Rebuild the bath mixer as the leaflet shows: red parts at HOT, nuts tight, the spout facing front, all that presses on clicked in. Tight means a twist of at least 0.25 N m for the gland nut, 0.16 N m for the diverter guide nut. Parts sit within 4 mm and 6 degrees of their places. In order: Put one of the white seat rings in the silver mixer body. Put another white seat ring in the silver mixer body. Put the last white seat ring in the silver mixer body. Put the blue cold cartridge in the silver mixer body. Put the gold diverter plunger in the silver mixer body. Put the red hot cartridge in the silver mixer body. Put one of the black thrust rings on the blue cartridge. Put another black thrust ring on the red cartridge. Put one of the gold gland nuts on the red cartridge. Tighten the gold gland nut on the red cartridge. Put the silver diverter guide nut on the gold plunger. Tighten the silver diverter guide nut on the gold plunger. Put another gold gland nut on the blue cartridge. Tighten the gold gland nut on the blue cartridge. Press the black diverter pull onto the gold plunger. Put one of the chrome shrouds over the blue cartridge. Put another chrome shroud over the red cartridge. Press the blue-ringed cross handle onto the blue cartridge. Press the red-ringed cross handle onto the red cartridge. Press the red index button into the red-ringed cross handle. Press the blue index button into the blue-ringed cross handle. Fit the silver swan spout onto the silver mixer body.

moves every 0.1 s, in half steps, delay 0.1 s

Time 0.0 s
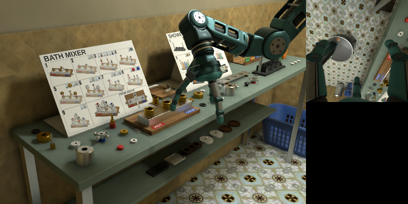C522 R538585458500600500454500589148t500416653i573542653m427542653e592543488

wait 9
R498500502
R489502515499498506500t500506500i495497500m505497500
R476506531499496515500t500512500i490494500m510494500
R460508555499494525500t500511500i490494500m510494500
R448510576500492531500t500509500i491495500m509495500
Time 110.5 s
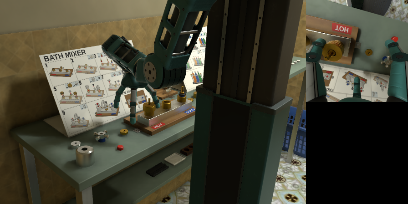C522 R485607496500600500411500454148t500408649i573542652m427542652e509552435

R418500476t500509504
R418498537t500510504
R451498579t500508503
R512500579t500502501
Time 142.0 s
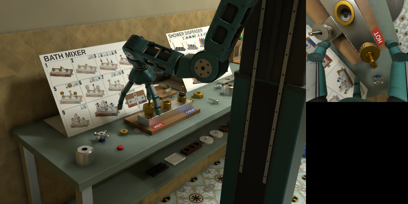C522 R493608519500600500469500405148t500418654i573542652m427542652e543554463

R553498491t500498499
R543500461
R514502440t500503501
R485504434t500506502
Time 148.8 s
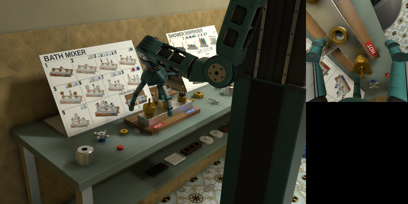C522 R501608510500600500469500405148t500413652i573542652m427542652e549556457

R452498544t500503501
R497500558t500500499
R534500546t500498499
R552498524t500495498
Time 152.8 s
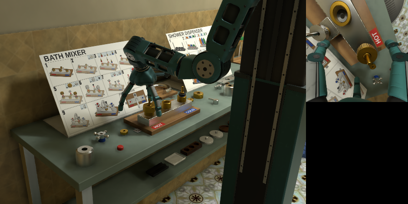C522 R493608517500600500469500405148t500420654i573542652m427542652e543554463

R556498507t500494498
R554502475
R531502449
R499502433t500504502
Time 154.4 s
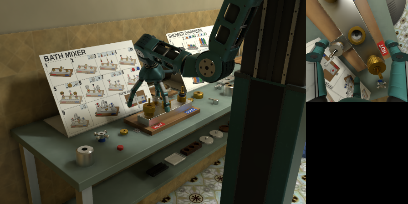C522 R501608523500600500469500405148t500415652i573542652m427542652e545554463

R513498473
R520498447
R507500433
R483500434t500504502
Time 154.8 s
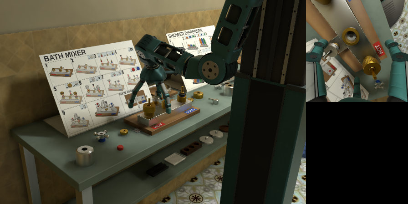C522 R503608516500600500469501405148t500411650i573542652m427542652e550556458

R446500466t500505503
R432500508t500503502
R456500544t500501500
R498500560t500499499
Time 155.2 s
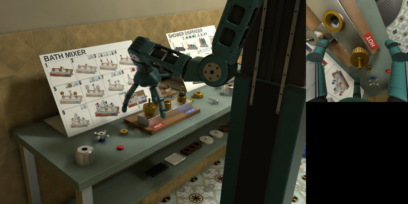C522 R493608512500600501469501405148t500417653i573542652m427542652e543554461

R534500548
R554498526500500500500
R557500491t500497499
R543502461
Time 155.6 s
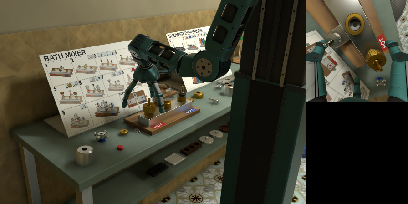C522 R499608521500600500470500405148t500413651i573542652m427542652e547555462

R514502440t500504502
R483502436t500507503
R446502466t500508503
R430500506t500506502
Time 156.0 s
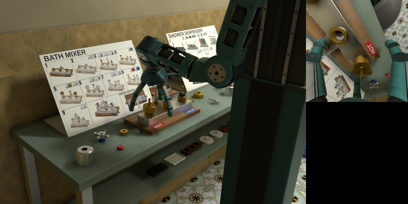C522 R501608510500600500469500405148t500414652i573542652m427542652e548556458

R453498542t500502501
R500500559t500499500
R537500554t500498499
R555498538t500495498
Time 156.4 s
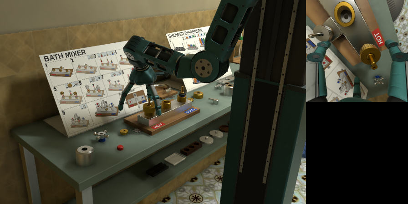C522 R494608519500600500470500405148t500420654i573542652m427542652e543554463

R546500517t500496498
hold
hold
Rt500501501
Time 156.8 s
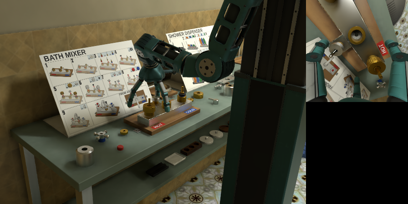C522 R501608522500600500470500405148t500415652i573542652m427542652e545554463

hold
hold
R503482504t500507500i495497500m505497500
R506466511t500512500i490494500m510494500
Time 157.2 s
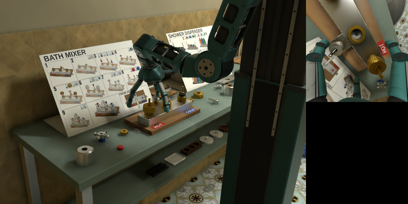C522 R501608523500600500469500405148t500416653i573542652m427542652e545554463

R511462533t500511500i490494500m510494500
R514472548500496500500t500508500i490494500m510495500
R513484544500484500500t500505500i490494500m510494500
R510494531500472500500t500505500i490494500m510494500
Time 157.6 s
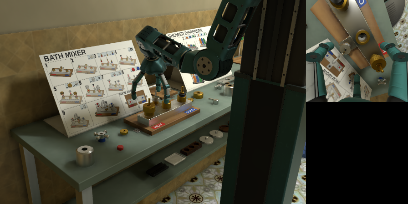C522 R503601530500600500472500404123t500430653i560535653m440535653e545553467

R508502521500464500500t500505500i490494500m510494500
R508506519502462500500t500507500i490494500m510494500
R506510517502462500500t500508500i490494500m510494500
R503514516500462500500t500508500i490494500m510494500
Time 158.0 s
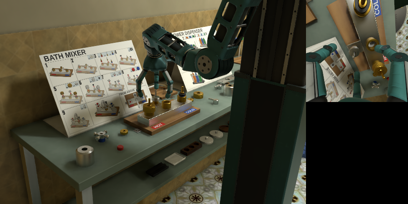C522 R505602534500600500497500400099t500437653i548527653m452527653e547554467

R502520512500462500500t500509500i490494500m510494500
R503522505500464500500t500509500i490494500m510494500
R502520502500466502500t500509500i489494500m511494500
R500518500500470502500t500510500i489494500m511494500
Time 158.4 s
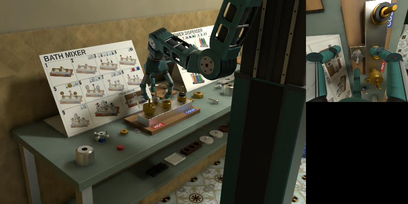C522 R505606537501600500524500403073t500448653i536521653m464521653e549554467

R500514498502478500500t500512500i495497500m505497500
R500508500502486500500t500512500i495497500m505497500
R500504500t500513500
Rt500506498i491495497m509495497
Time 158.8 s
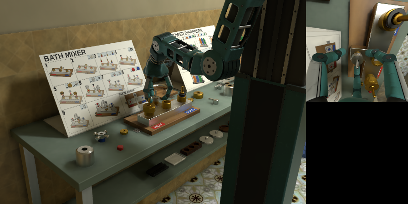C522 R505608537500600501538501407051t500462653i528516653m472516653e550555466

Rt500517493i477487489m523487489
Rt500505499i497498499m503498499
Rt500499502i507504503m494504502
Ri510506504m491505503
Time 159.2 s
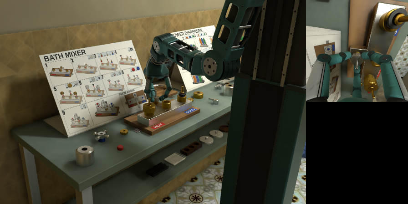C522 R505608536500600501538501407031t500475650i519511650m480512651e550555466

Rt500501502i503502502m497502502
R498500502t500505500m499500500
Rt500506500i499499500
Rt500506500
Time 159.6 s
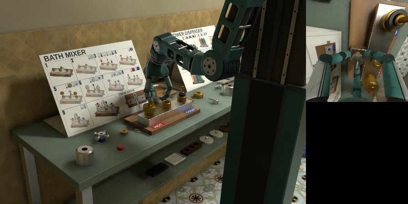C522 R505608537500600501537501407039t500474653i525514653m474515653e550555467

R500498500500508500500t500505500
R500498500500522500500t500505500
R500500500500534500500t500506500
R500502500498538500500t500503500
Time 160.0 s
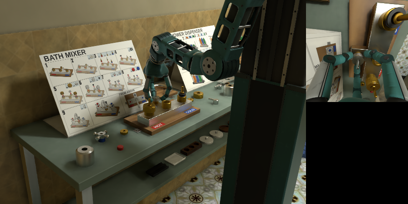C522 R505608537500600501528501404035t500480653i525514653m475515652e549554467

R500500498498538500500t500507496i489494496m509495497
R500500498500538500500t500517490i476486487m522487489
R502500498500540500500t500527483i466480477m533481479
R502498498500540500500t500529481i465480474m531482478
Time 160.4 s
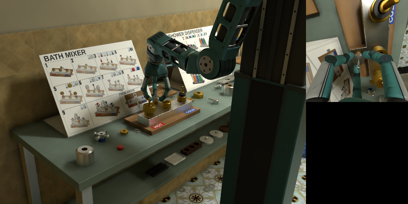C522 R505608537500600500500500400026t500483651i521512651m481511650e547553468

R501498496500538498500t500527482m530483479
R499498496500538500500t500527483i466480475
R497498495498540500500
R497496495498540500500t500525484m531482478
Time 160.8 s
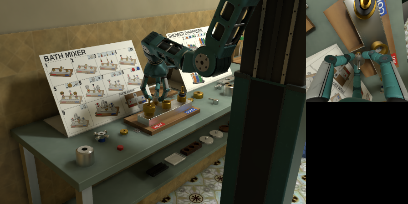C522 R505608537500600501473501404024t500485650i520512651m481511650e544552471

R497498495500534500500
R497498495500524500500
R497496495500518500500
R495498495498516500500
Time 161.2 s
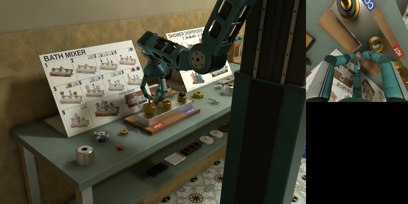C522 R505608537501600500454501411024t500485650i520512651m481511650e541551473

R495498495498514502500
R495498493498514502500
R495498493500520500500t500523486
R493498493500530500500
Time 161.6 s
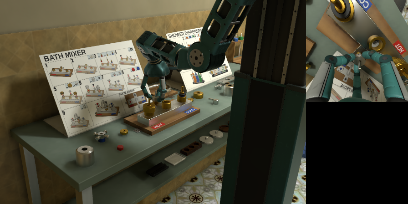C522 R506608538500600500445500417023t500486650i521512651m481511650e540550474

R498500498500498500500
Rt500522487m533482477
R495500497500492500500t500521487i465480473m533482476
hold
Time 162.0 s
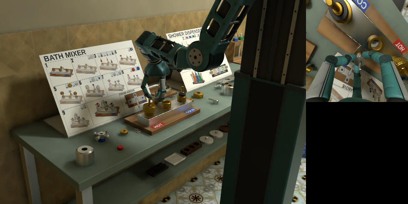C522 R506608538501600500444501417023t500487649i520512651m480512650e540550474

hold
R495500497500512502500m533482476
R495500497500526500500m534482476
R495500497498530500500t500520488i465481474m534482476
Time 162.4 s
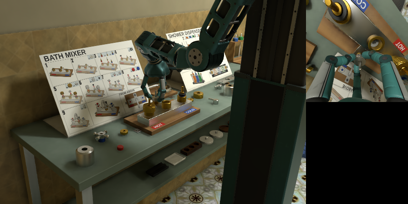C522 R506608538501600501439501421023t500488649i520512651m480512650e539549475

R493500497498528500500i465481475m534482476
Ri465481475m534483476
R491498496500506502500t500517490i465481475m535482475
R489498496500502502500t500516490i464481474m535482474
